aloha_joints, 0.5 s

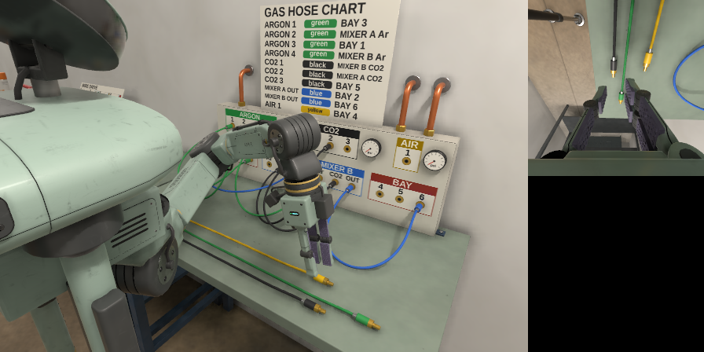R joints -27 98 54 133 -116 -98 -25, 448 -236 117, 2 -23 -97, 100 5 1, 30. Torso joints 550. Base. Camera -8 -458 519, 73 55 -41, 60 -80 -1
[-0.475, 1.713, 0.939, 2.325, -2.022, -1.703, -0.444, 0.25, 0.550, 0.000, 0.000, 0.000]

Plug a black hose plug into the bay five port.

[-0.469, 1.699, 0.949, 2.338, -2.020, -1.697, -0.437, 0.25, 0.550, 0.000, 0.000, 0.000]
